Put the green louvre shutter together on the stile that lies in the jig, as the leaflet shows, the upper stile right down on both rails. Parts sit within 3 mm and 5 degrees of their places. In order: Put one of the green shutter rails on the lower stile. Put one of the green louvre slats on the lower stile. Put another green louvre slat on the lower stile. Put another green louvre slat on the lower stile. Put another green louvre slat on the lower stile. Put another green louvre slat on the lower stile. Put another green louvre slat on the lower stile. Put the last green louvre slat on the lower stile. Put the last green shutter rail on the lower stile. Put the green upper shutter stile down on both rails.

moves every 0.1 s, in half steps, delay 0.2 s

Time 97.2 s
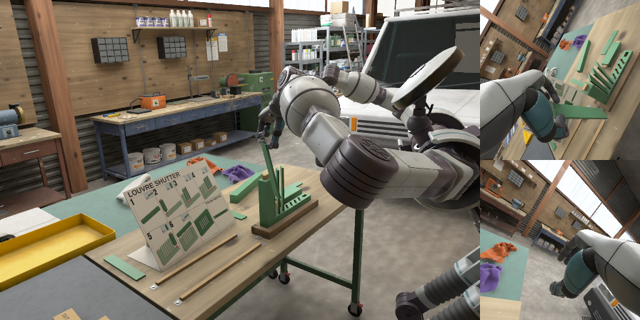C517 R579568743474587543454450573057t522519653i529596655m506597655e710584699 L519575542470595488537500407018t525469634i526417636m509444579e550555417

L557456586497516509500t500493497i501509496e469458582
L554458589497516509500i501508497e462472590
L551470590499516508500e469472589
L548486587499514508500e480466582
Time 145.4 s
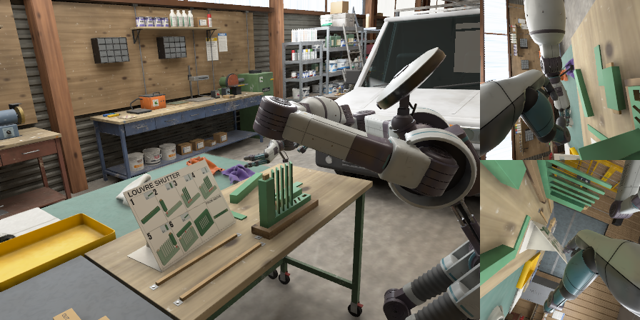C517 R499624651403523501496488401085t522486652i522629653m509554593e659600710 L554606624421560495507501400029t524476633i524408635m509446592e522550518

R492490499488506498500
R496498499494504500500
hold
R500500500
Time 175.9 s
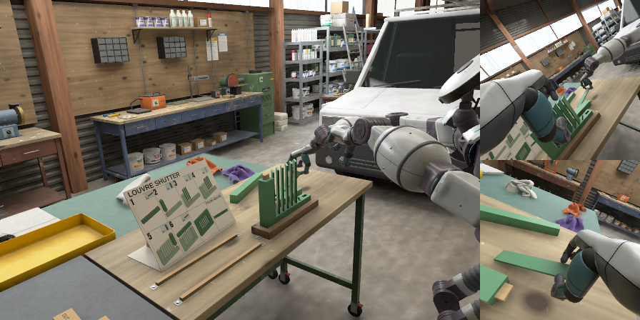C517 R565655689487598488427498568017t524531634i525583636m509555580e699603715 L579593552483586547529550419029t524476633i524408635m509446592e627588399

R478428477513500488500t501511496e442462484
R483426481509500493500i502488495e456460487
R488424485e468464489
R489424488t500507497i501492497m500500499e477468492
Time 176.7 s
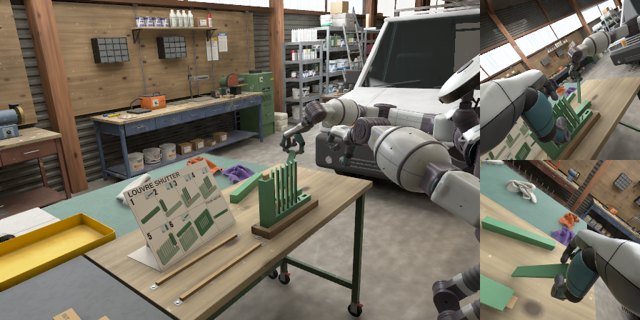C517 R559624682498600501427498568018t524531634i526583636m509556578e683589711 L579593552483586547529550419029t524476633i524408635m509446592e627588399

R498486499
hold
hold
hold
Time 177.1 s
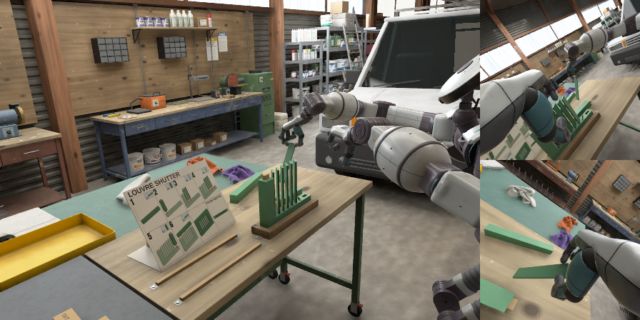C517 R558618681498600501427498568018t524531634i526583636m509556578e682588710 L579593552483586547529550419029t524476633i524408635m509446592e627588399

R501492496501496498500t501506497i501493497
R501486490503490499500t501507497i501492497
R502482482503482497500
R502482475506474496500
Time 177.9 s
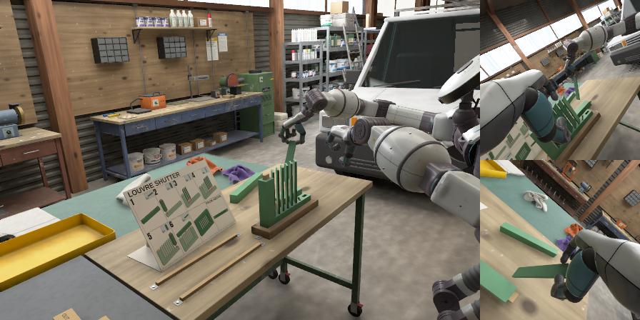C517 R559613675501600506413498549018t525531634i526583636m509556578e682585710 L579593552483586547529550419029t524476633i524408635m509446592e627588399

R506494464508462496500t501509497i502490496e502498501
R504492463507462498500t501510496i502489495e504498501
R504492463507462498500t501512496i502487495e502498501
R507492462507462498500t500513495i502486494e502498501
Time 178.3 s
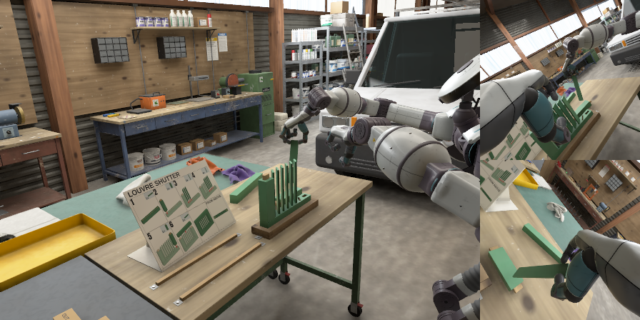C517 R560611668501599513403498522018t525531634i526583636m509556578e682584710 L579593552483586547529550419029t524476633i524408635m509446592e627587399

R507494462508462501500t501515494i503485493e502500501
R506492464508462501500i503484493e502500501
R506492464506462500500e500502500
R506492464506462502500e502500501
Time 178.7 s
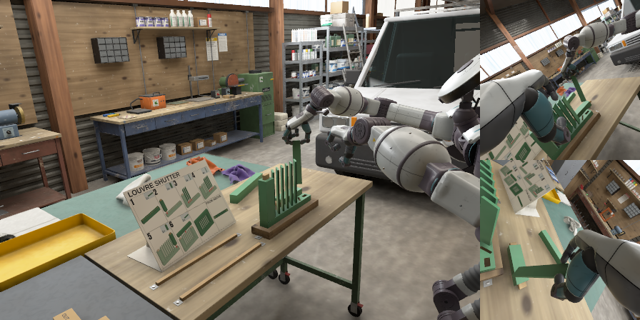C517 R561610660497598520400498494018t525531634i526583636m509556578e683584710 L579593552483586547529550419029t524476633i524408635m509446592e627587399

R508494465508462503500
R508494465508462503500
R507494462508464503500
R506494464508464503500
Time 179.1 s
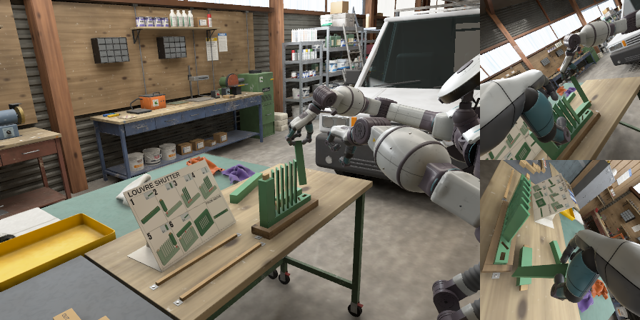C517 R562608652489596524406498465018t525531634i526583636m509556578e683584710 L579593552483586547529550419029t524476633i524408635m509446592e627588399

R508492465507462505500
R508492465507462505500
R508494467504462506500e500504500
R508496467504462506500e500504500
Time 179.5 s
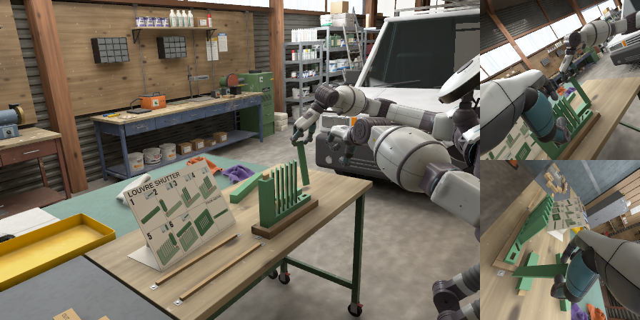C517 R563606644479594526420499440018t525531634i526583636m509556578e682585710 L579593552483586547529550419029t524476633i524408635m509446592e627588399

R508494467504462506500e498504499
R508494467504462506500
R508492467504462508500
R508494467504462508500
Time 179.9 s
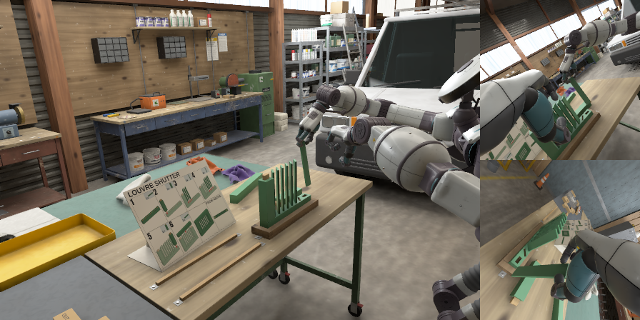C517 R564605637468592523440499420018t525531634i526583636m509556578e682586710 L579593552483586547529550419029t524476633i524408635m509446592e627587399

R508494467504462508500
R508494467504462508500
R508494467502462507500e486508493
R505496468502462507500e489510496
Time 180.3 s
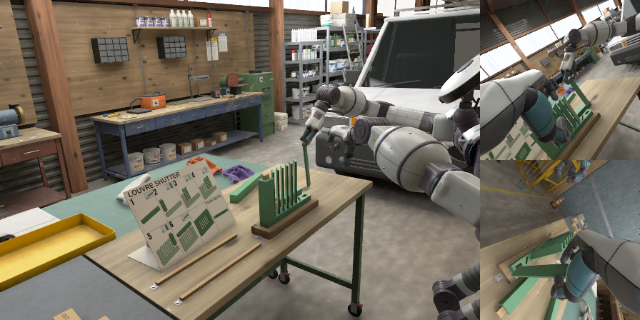C517 R566603629456589515465499406018t525531634i526583636m509556578e680589709 L579593552483586547529550419029t524476633i524408635m509446592e627587399

R504500470501464509500
R501508468499466508500
R491512471500472506500
R483522475501478504500
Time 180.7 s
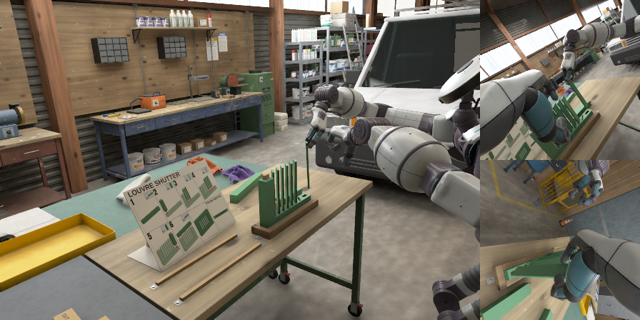C517 R567603621448585503493499400018t525531634i526583636m509556578e677593708 L579593552483586547529550419029t524476633i524408635m509446592e627588399

R476524479501486503500t500514495i502486494
R472520482t500509496i501490495
R477514488t500507497i501492496
R486508493
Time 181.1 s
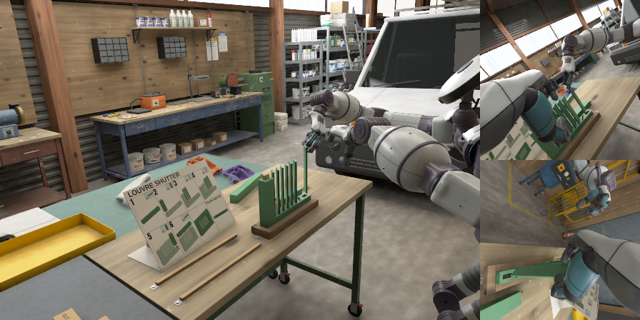C517 R562607616446584496507500400018t525531634i526583636m509556578e671597705 L579593552483586547529550419029t524476633i524408635m509446592e627588399

R492504497
hold
hold
hold
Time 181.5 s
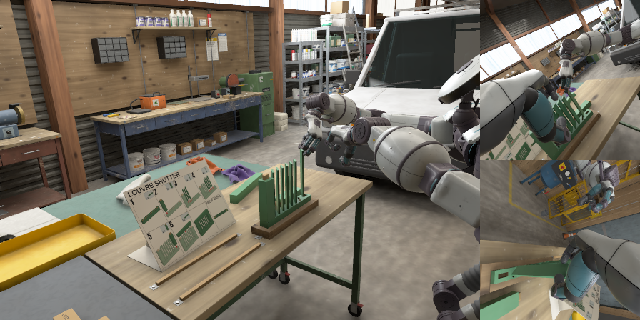C517 R559609614446584496507500400018t525531634i525583636m509556578e669597703 L579593552483586547529550419029t524476633i524408635m509446592e627588399

R496502499
R489506496
R484512497e493500495
R482514496
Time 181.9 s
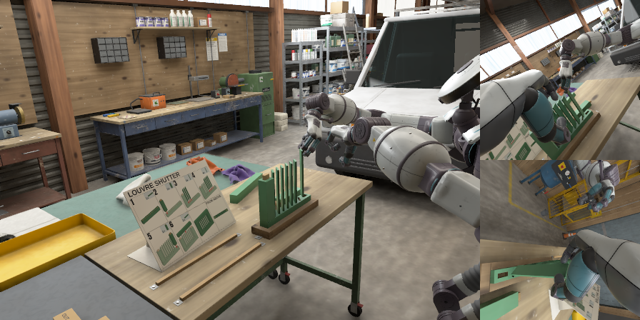C517 R558609614446584496507500400018t525531634i525583636m509556578e668598703 L579593552483586547529550419029t524476633i524408635m509446592e627588399

R489510496
R497510497
R500508500
R500508500
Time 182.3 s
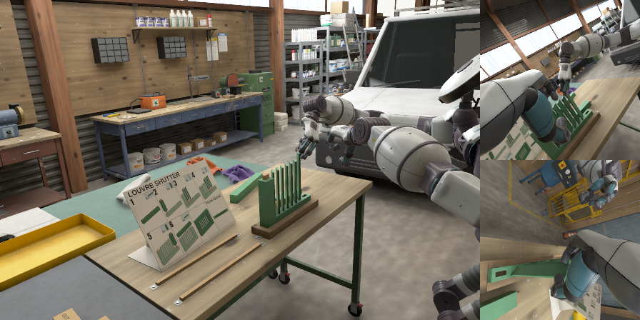C517 R556612614446584496507500400018t525531634i525583636m509556578e667598702 L579593552483586547529550419029t524476633i524408635m509446592e627587399

R500508500
R500508500
hold
hold
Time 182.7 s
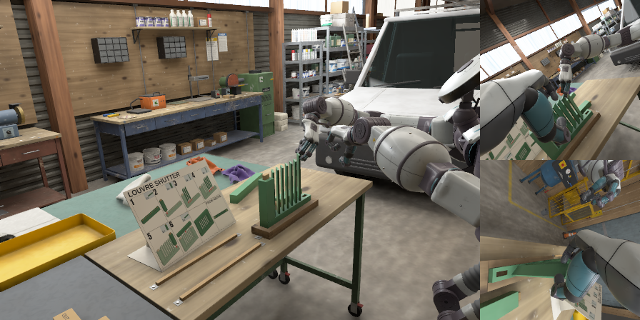C517 R556614614446584496507500400018t525531634i525583636m509556578e667599702 L579593552483586547529550419029t524476633i524408635m509446592e627587399

hold
R501502498
R499504496
R500508494503500499500
R500512494504500499500
R499514496
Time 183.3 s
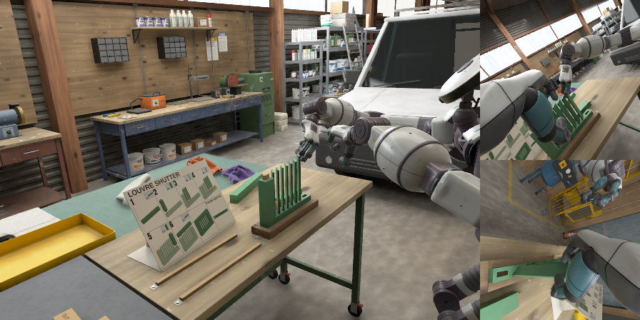C517 R556614613446584496507500400018t525531634i525583636m509556578e666599702 L579593552483586547529550419029t524476633i524408635m509446592e627587399

R501516498
R502514501
R500508500
R500506500t500508497i502491496
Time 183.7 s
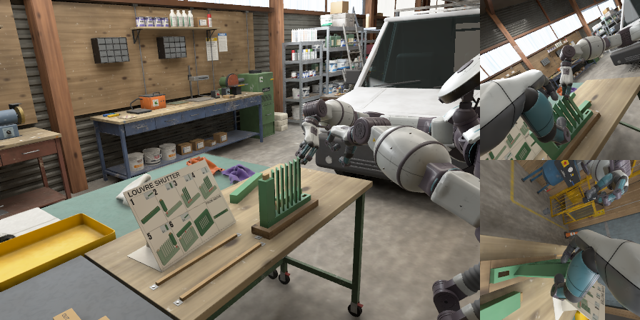C517 R556618612446584498507502400018t525531634i525583636m509556578e666600702 L579593552483586547529550419029t524476633i524408635m509446592e627587399

Rt500509497i502489496
Rt501511496i502488495
Rt501512496i502487495
Rt501510497i502489496
R497502501t500503499i501496499
R497498501t500499500i500501500
R498496499
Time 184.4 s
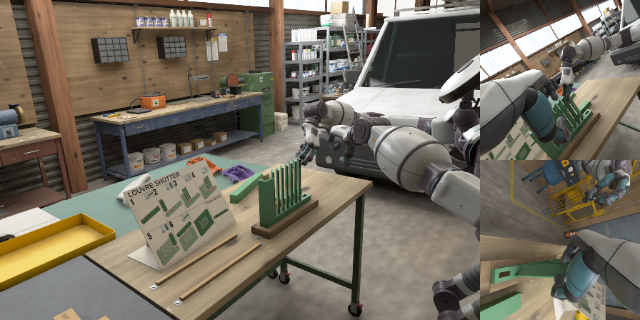C517 R556618612446584498507502400018t524531634i526583635m509556578e666600702 L579593552483586547529550419029t524476633i524408635m509446592e627587399

Rt500499500i500502500
Rt500497500i500504500m500499504
Rt500494500i499506500m500500507
Rt500494500i499507500m500500507
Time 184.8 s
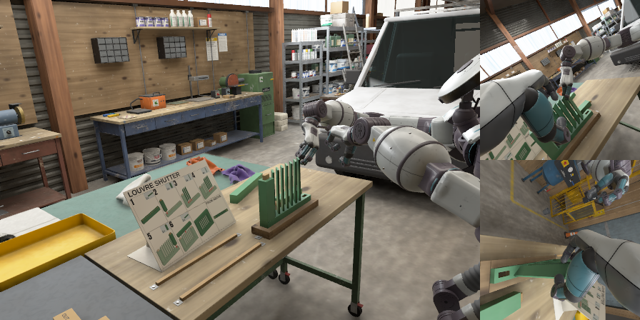C517 R556617612446584498507502400020t525530634i526585636m509556579e666600702 L579593552483586547529550419029t524476633i524408635m509446592e627587399

Rt500497499m500500507
R500496500m500499506
R500488500m500499506e501484503
R502476501e501480503
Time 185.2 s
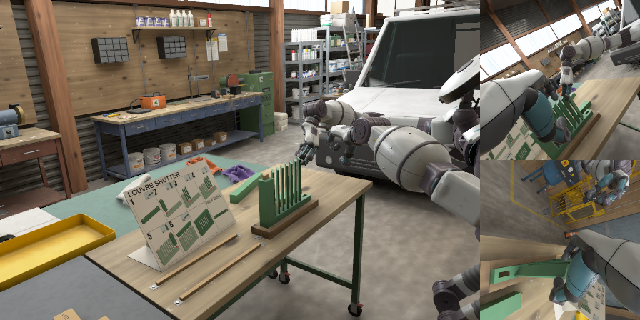C517 R556617612446584498507502400029t524524633i525592636m509555588e666600702 L579593552483586547529550419029t524476633i524408635m509446592e627587399

R504464501
R508454501
R511452500
R509462499
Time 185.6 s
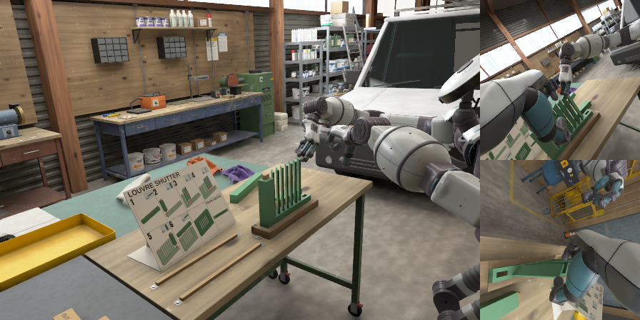C517 R556611612446584498507502400029t524524633i525592636m509554593e666596702 L579593552483586547529550419029t524476633i524408635m509446592e627588399

R506474500
R504486501
hold
hold
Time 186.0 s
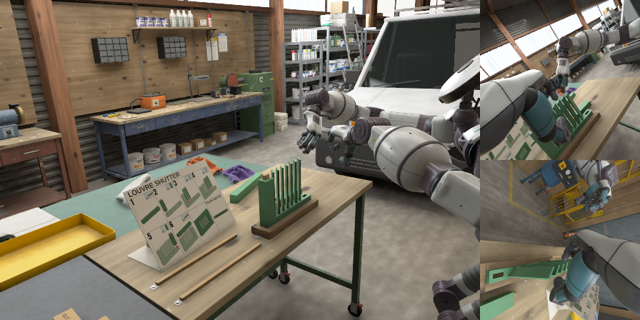C517 R558604612446584498507502400029t524524633i525592636m509554593e666593702 L579593552483586547529550419029t524476633i524408635m509446592e627588399

hold
Rt500499502i500501502m500500501
Rt500494510i499509511m499501514
Rt500481518i501523518m498515539
Rt501470516i503529514m497551555
Rt498471508i506521506m498565544
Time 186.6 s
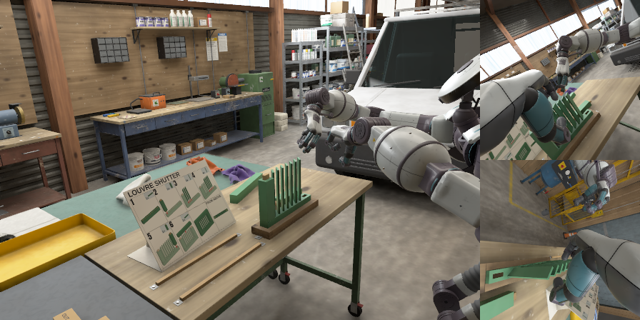C517 R558603612446584498507502400037t524520640i524600645m508554603e666593702 L579593552483586547529550419029t524476633i524408635m509446592e627588399

Rt498483501m500551518
Rt497494499i503505499m500526501
Rt498497499i501503499m500514499
Rm500508500
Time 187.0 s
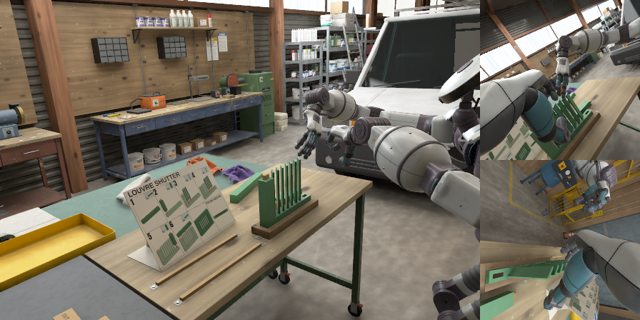C517 R558603612446584498507502400115t523488652i529627655m506620655e666593702 L579593552483586547529550419029t524476633i524408635m509446592e627588399

hold
hold
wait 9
R499490502501506498500t500506502i500496501m500499500
R499480504501512498500t500510502i500492501m500496500
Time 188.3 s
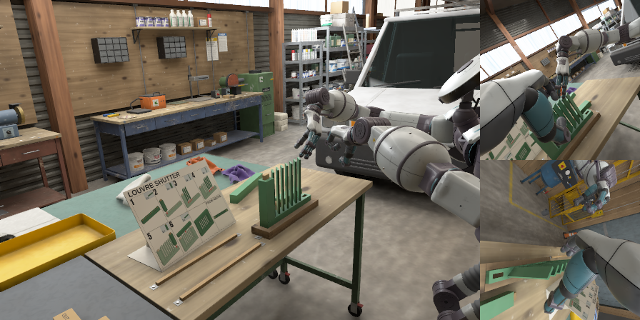C517 R558603612446584498507502400119t521486652i530629654m506630655e666593702 L579593552483586547529550419029t524476633i524408635m509446592e627588399

R499472508499520496500t500512501i500490501m500492500
R499470515498528493500t500511500i500490500m500490500e509464505
R498474516499534491500t500509499i500491500m500490500e511462506
R496486518497538490500t500509500i500490500m500490500e508468503
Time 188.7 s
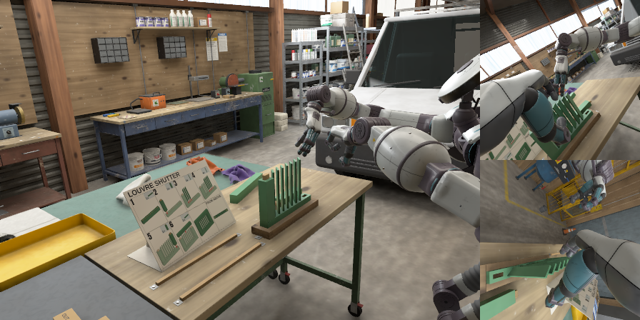C517 R558599614448586504496501400103t522498654i530619655m506624654e667588702 L579593552483586547529550419029t524476633i524408635m509446592e627588399

R496492518497538490500t500510500i500490500m500489500
R496494518496538492500t500506500i500490500m500489500
R496498518496536492500t500504500i500496500m500489500
R498498518494536492500t500503500i500497500m500495500
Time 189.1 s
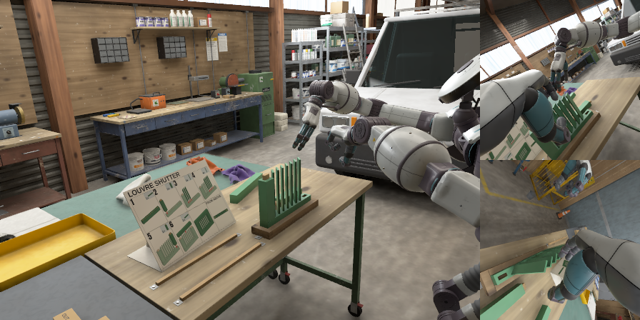C517 R558596619458589515468501405078t522510653i530606655m506610654e668582703 L579593552483586547529550419029t524476633i524408635m509446592e627587399

R498502518494538492500t500503500m500497500
R497504520494538494500t500505500i500495500e509480503
R497506520494538494500t499500500i500499500
R497512520494538494500t500502500i500498500m500498500
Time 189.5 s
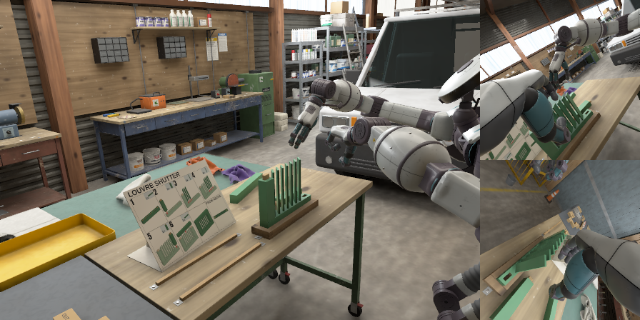C517 R558596623469592522443500418068t522514653i530602655m506602655e669578703 L579593552483586547529550419029t524476633i524408635m509446592e627588399

R497518520493536495500t500499500i500502500m500499500
R497524520493536495500
R497530520493538495500
R497534520491538495500
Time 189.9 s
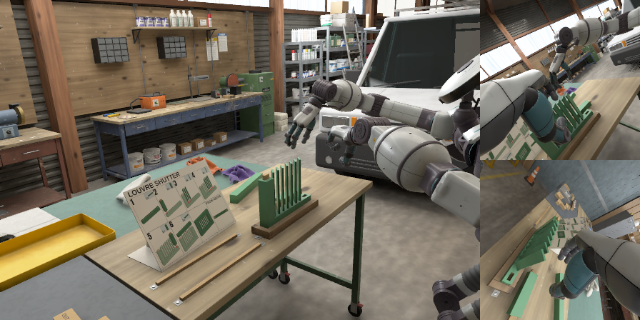C517 R558600627479595524422499437065t521515653i530600655m506601655e670578704 L579593552483586547529550419029t524476633i524408635m509446592e627588399

R497536520491536497500e507504505
R497536520492536499500
R499536521492538499500
R499538521492538499500
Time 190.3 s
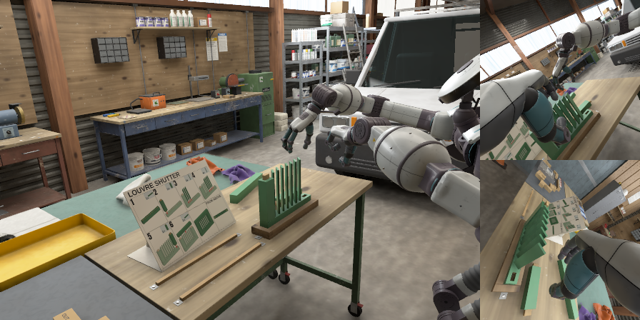C517 R557607632489597521408498462066t521515653i530601655m506601655e671579704 L579593552483586547529550419029t524476633i524408635m509446592e627588399

R497538520492536499500
R496538522492536499500
R498538523491538501500
R499538521491538501500e498512499
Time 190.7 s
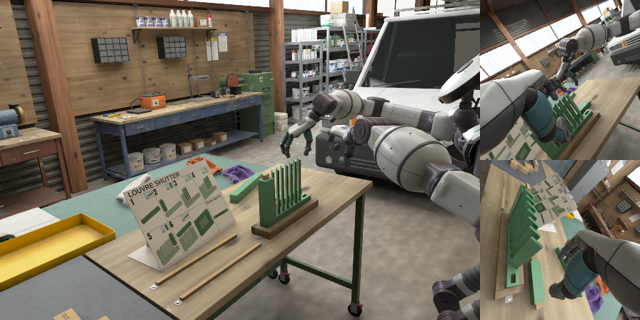C517 R557615636495598517401497489066t521515653i530601655m506601655e671583705 L579593552483586547529550419029t524476633i524408635m509446592e627588399

R499538521491538501500e498510499
R499536521492538504500
R501538522492536504500
R501538522492536504500
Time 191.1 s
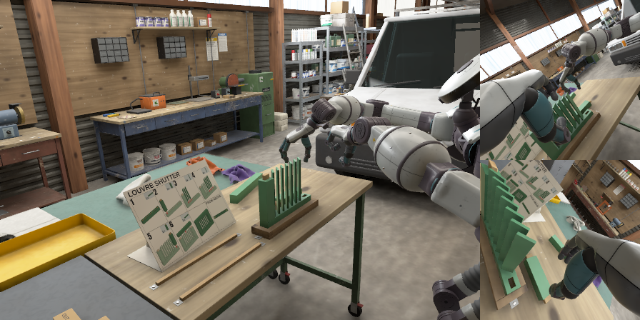C517 R557623641498599510402496519066t521515653i530601655m506601655e671586705 L579593552483586547529550419029t524476633i524408635m509446592e627587399

R500538523492538504500
R499538521494538504500
R500540519494536504500e496516499
R500540517494534504500e498514499
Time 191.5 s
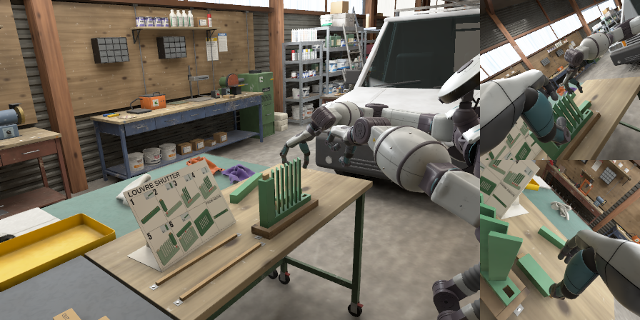C517 R557632645497600504411496546066t521515653i530601655m506601655e671591705 L579593552483586547529550419029t524476633i524408635m509446592e627588399

R501542515496526505500
R499542510499518504500
R500538506499510502500
R500526500
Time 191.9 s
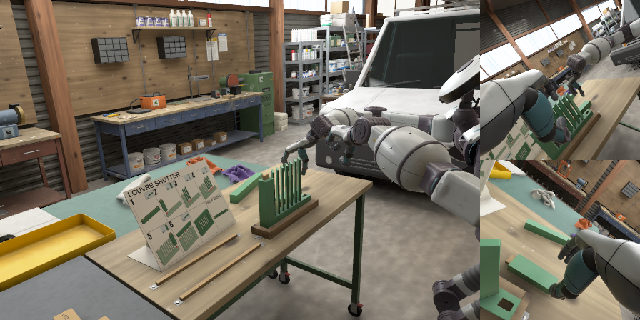C517 R557640649494600501424495564066t521515653i530601655m506601655e670596704 L579593552483586547529550419029t524476633i524408635m509446592e627587399

R501512498
hold
R500500500
hold
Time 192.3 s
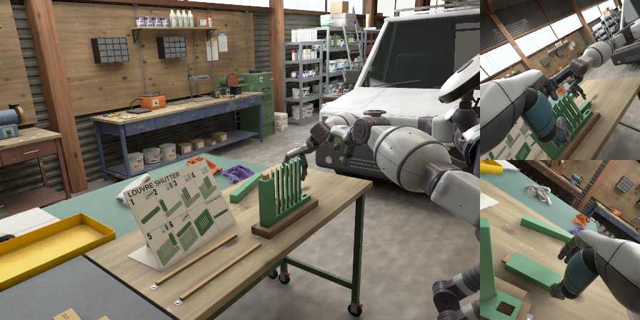C517 R557645649493600501426494567066t521515653i530601655m506601655e670598704 L579593552483586547529550419029t524476633i524408635m509446592e627587399

R500502500
R500510500
R502522501
R503536503e504510501
R503546503
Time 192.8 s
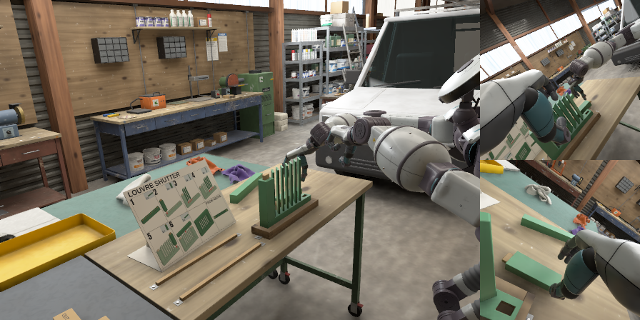C517 R557647649493600501426494567066t521515653i530601655m506601655e670599704 L579593552483586547529550419029t524476633i524408635m509446592e627587399

R502546501500502500500
R500544500
R498540499
R497536501
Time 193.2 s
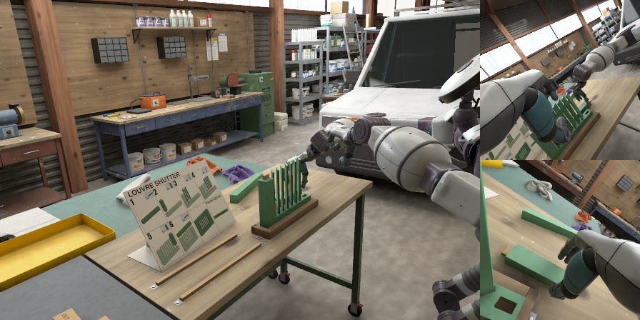C517 R557657650494600501426495567066t521515653i530601655m506601655e671603704 L579593552483586547529550419029t524476633i524408635m509446592e627587399

R496530501e497510497
R496524499e498502499
R496514499e498502499
R496508499
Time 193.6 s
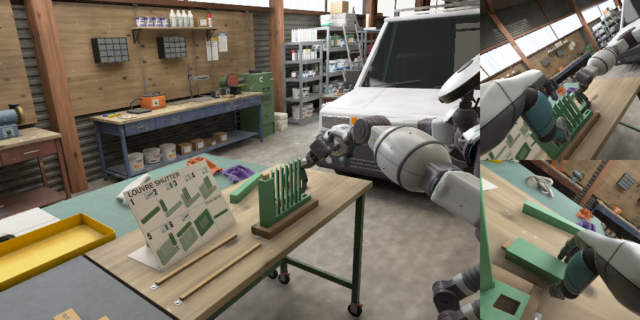C517 R556664650494600501426495567066t521515653i530601655m506601655e670605703 L579593552483586547529550419029t524476633i524408635m509446592e627587399

hold
R500500500
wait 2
Rt500502500i500498500m500498500
Rt500505500i500495500m500495500
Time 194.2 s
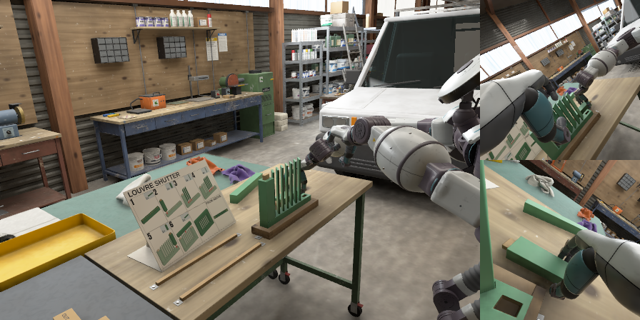C517 R556665649493600501426494567066t521515653i530601655m506601655e670606703 L579593552483586547529550419029t524476633i524408635m509446592e627588399

Rm500495500
Rt500505500i500495500m500495500
Rt500504500i500495500m500501500
Rt500504500i500494500m500502500
Rt500504500i500499500m500502500
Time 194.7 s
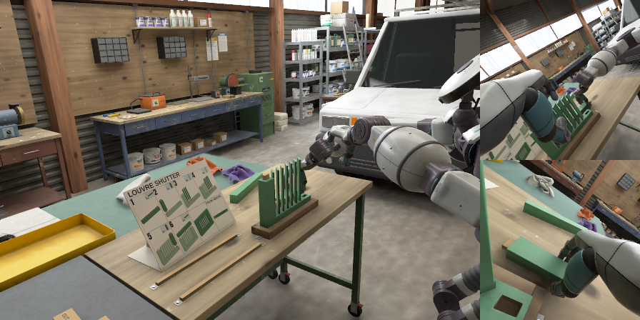C517 R556665650493600501426494567055t521520653i530596655m506595655e670606703 L579593552483586547529550419029t524476633i524408635m509446592e627588399

Rt500504500
Rt500499500
Rt500509498i500491498m500496499
Rt501519496i500484497m500492498
Rt502527494i500480496m500490498
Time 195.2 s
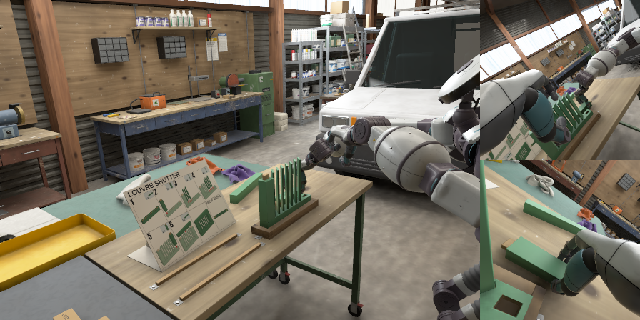C517 R556665649493600501426494567051t522524653i530593655m506597655e670606703 L579593552483586547529550419029t524476633i524408635m509446592e627588399

Rm500494499
Rt503527494i499479496m500494499
R500500500t503527493i499479495
hold
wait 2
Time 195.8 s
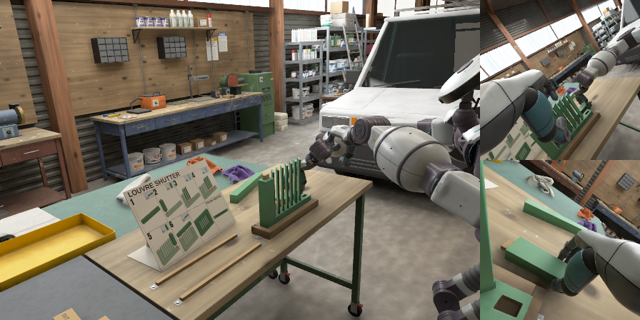C517 R556665649493600501426494567044t521527653i530591655m506592654e670606703 L579593552483586547529550419029t524476633i524408635m509446592e627588399

hold
R500496500
R500492500
R500480500
R500470500
R500456500
R500446500
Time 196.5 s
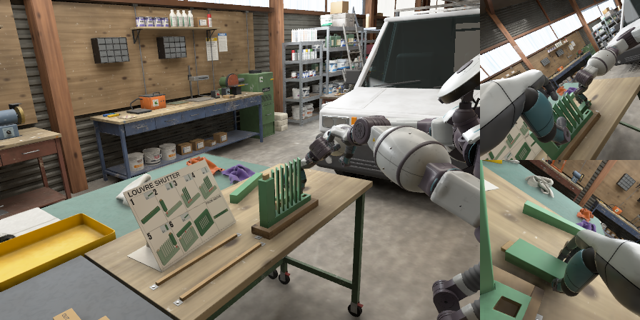C517 R556661650493600501426494567044t521527653i530591655m506592654e670605703 L579593552483586547529550419029t524476633i524408635m509446592e627588399

R500440500e497470501
R500444500e497466501
R500458500
R500474500
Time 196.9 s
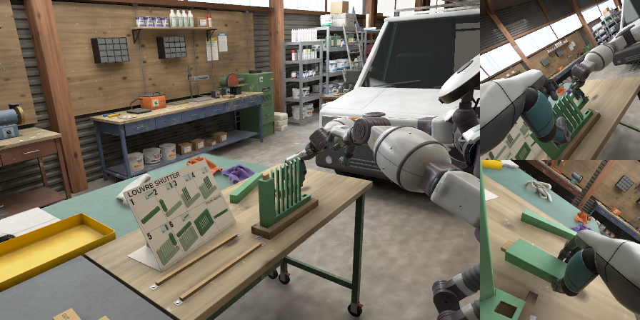C517 R556650650493600501426494567044t521527653i530591655m506592654e669599704 L579593552483586547529550419029t524476633i524408635m509446592e627587399

R500488500
hold
hold
R500486500500498500500
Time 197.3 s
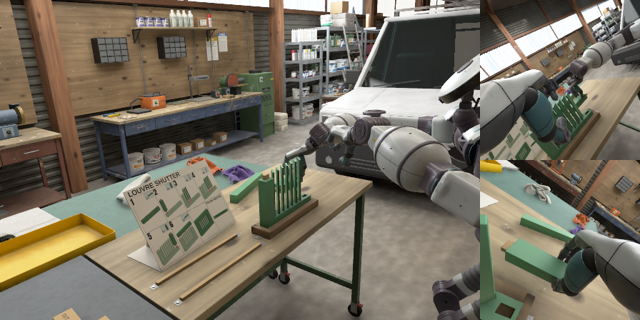C517 R556646650494600501426495567044t521527653i530591655m506592654e669597704 L579593552483586547529550419029t524476633i524408635m509446592e627588399

R501470498501496498500
R501446496503494497500
R502424494506492496500e489458494
R505404493508490494500t505527493e491444495
